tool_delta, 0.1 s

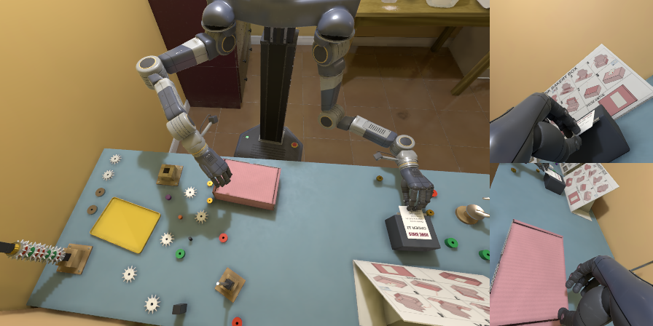R -128 729 364, 0 100 0, 75 0 -66, 31, tips 15 24 124, 21 70 125, 4 70 125, -12 70 122, -27 73 109. L 550 800 252, -3 64 -77, 3 77 64, 2, tips 15 -37 124, 21 -53 126, 4 -55 126, -13 -51 122, -28 -49 110. Base. Camera 1641, -5 87 49, 100 6 0

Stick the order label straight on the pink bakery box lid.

R500500500500500500501t500499500m500500500r500500500l500500500 L500502501499500500498t501486495i500508497m500505498r500502499l500500500
